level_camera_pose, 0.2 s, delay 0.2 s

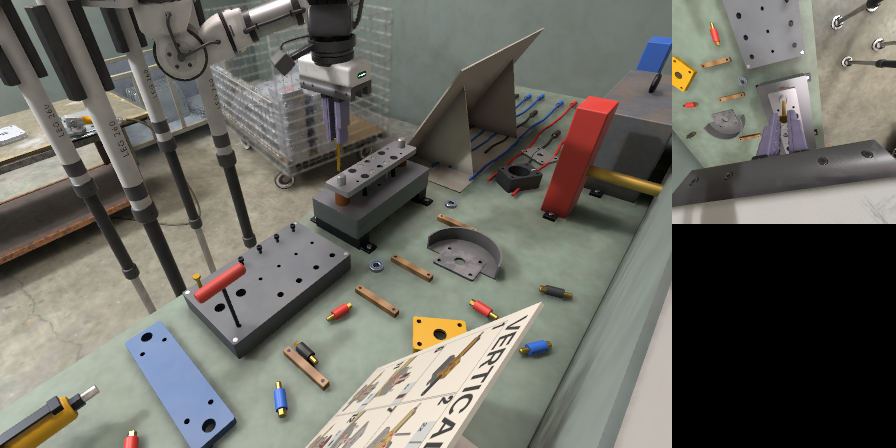R -12 276 595, 1 100 0, -73 1 68, 11. Base. Camera 1343, -3 62 78, 100 5 0
R497569399501600500427501568011 B500500500

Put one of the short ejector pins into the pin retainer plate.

R517570413501600500427501568008
